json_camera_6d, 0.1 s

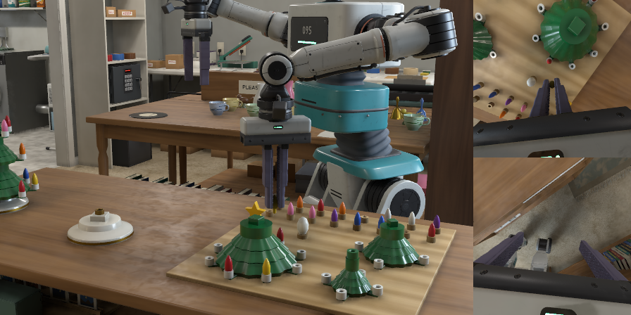R -114 -224 1722, 0 97 23, -38 -21 90, 128. L 75 86 1192, 1 97 23, -99 5 -17, 12. Base. Camera 1203, 0 -97 -23
{"right": {"position": [-0.114, -0.224, 1.722], "rotation": [-0.926, 0.086, -0.369, -0.379, -0.208, 0.902], "gripper": 0.128}, "left": {"position": [0.075, 0.086, 1.192], "rotation": [0.171, 0.227, -0.959, -0.985, 0.046, -0.165], "gripper": 0.012}, "base": [0.000, 0.000, 0.000]}

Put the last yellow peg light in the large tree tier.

{"right": {"position": [-0.114, -0.224, 1.721], "rotation": [-0.926, 0.087, -0.369, -0.379, -0.208, 0.902], "gripper": 0.128}, "left": {"position": [0.035, 0.100, 1.172], "rotation": [0.171, 0.223, -0.960, -0.985, 0.037, -0.167], "gripper": 0.008}, "base": [0.000, 0.000, 0.000]}
